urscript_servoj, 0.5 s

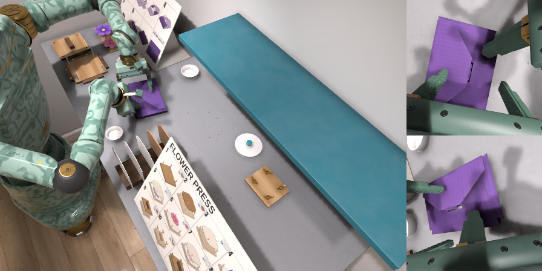R joints 94 17 -86 107 -143 80 56, 515 70 41, 31 43 -85, 30 -89 -34, 0. L joints 100 48 -87 114 -115 84 -30, 510 136 52, 10 -33 -94, -94 -33 2, 97. Torso joints 189. Base. Camera 728 -615 870, 4 55 -83, 100 -1 5
servoj([1.6355, 0.3027, -1.5028, 1.8722, -2.4964, 1.3961, 0.9774]) # right
rq_move(255) # right
servoj([1.7479, 0.8401, -1.5130, 1.9892, -2.0111, 1.4728, -0.5206]) # left
rq_move(31) # left
set_torso([0.189])
set_base([0.000, 0.000, 0.0000])

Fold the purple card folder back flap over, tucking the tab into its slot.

servoj([1.6301, 0.2999, -1.5072, 1.8640, -2.4951, 1.3936, 0.9746]) # right
servoj([1.7316, 0.8418, -1.5182, 1.9945, -2.0209, 1.4586, -0.5125]) # left
set_base([0.000, 0.000, -0.0001])
